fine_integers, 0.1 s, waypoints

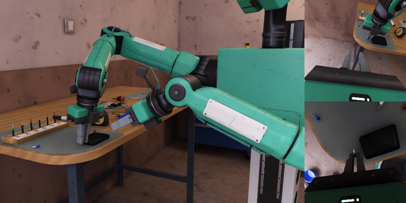R 509 -461 873, 1 -23 -97, -100 1 -2, 8. L 557 -250 968, 15 -85 -50, -99 -17 0, 22. Camera 1104 266 1179, -79 -59 -19, -60 80 0
50904,-46102,87262,20942,-21196,2578,849,55693,-24995,96836,17418,-14649,10067,2155

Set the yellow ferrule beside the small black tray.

51640,-44793,86058,22419,-19389,2885,618,55659,-25076,96794,17395,-14628,10098,2155
